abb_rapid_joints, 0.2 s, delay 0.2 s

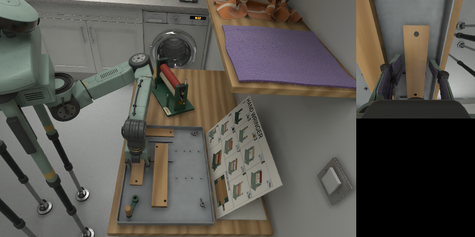R joints -16 102 84 129 -104 -91 -3, 465 -264 32, 1 8 -100, -94 34 2, 62. Torso joints 592. Base. Camera 371 -829 890, 29 64 -71, 93 -35 7
MoveAbsJ [-15.7,102.3,84.4,128.7,-104.3,-90.8,-3.1], vmax, fine, tool0;
g_MoveTo 62.1;
Set_torso [591.9];
Set_base [0.0,0.0,0.0];

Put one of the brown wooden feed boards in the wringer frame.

MoveAbsJ [-15.8,102.1,84.7,129.0,-103.9,-90.7,-3.2], vmax, fine, tool0;
g_MoveTo 22.0;
Set_base [-0.1,0.2,0.0];
